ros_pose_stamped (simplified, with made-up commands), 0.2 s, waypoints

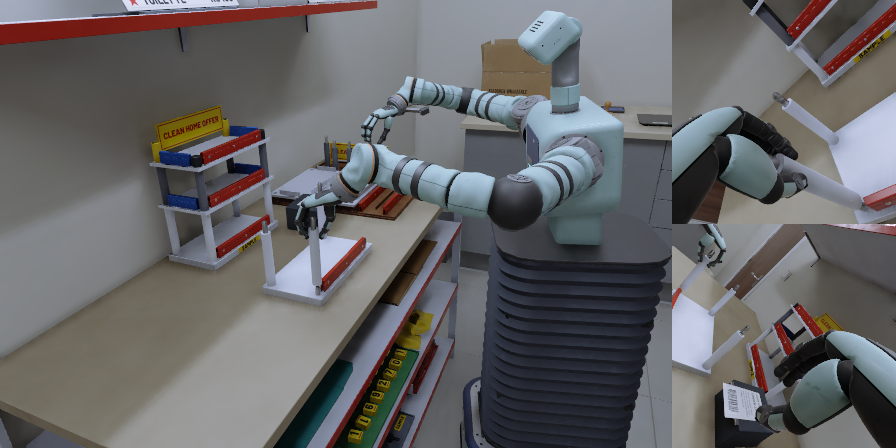R 527 -132 1126, 30 29 -91, 65 64 41, 32, tips 13 17 104, 18 62 105, 3 61 105. L 598 367 1052, 16 3 -99, -99 1 -16, 15, tips 13 -25 104, 18 -51 105, 3 -54 106. Base. Camera 348 1325 1507, 19 -90 -40, -98 -19 -5
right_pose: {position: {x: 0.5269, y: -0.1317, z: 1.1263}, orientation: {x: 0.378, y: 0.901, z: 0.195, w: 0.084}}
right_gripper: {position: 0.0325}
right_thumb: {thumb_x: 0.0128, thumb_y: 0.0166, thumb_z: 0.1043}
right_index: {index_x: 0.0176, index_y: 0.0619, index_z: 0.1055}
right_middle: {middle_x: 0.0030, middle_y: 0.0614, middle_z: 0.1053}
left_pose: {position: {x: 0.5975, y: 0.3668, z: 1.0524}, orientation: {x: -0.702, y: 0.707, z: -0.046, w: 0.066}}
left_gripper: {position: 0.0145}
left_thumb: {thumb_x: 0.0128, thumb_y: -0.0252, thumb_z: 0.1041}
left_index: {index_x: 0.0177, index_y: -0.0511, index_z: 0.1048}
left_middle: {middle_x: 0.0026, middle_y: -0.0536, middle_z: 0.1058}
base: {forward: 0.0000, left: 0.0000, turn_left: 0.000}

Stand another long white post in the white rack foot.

right_pose: {position: {x: 0.5271, y: -0.1318, z: 1.1261}, orientation: {x: 0.378, y: 0.901, z: 0.195, w: 0.084}}
right_gripper: {position: 0.0326}
right_thumb: {thumb_x: 0.0131, thumb_y: 0.0169, thumb_z: 0.1042}
right_index: {index_x: 0.0176, index_y: 0.0621, index_z: 0.1058}
right_middle: {middle_x: 0.0031, middle_y: 0.0607, middle_z: 0.1051}
left_pose: {position: {x: 0.5978, y: 0.3662, z: 1.0477}, orientation: {x: -0.702, y: 0.707, z: -0.046, w: 0.066}}
left_gripper: {position: 0.0001}
left_thumb: {thumb_x: 0.0124, thumb_y: -0.0325, thumb_z: 0.1021}
left_index: {index_x: 0.0174, index_y: -0.0489, index_z: 0.1047}
left_middle: {middle_x: 0.0038, middle_y: -0.0469, middle_z: 0.1032}
